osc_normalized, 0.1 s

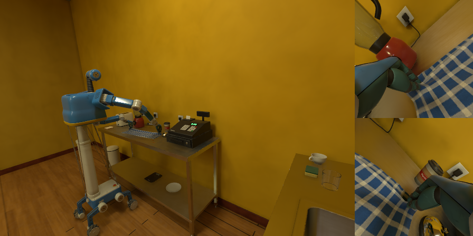R 656 -363 25, 9 2 -100, 98 16 9, 0, tips 14 38 126, 21 50 126, 6 49 126. L 572 139 30, 10 1 -100, -98 -15 -10, 0, tips 13 -40 125, 22 -50 125, 6 -51 126. Base. Camera -688 -1903 656, 72 65 -22, 66 -75 -6

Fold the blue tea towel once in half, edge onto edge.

[-0.016, 0.001, 0.050, 0.011, -0.083, -0.001, 1.00, 0.000, 0.000, 0.000, 0.000, 0.000, 0.000, 0.000, 0.000, 0.000, -0.015, -0.012, 0.048, 0.011, -0.073, 0.007, 0.99, 0.000, 0.000, 0.000, 0.000, 0.000, 0.000, 0.000, 0.000, 0.000, 0.000, 0.000, 0.000]
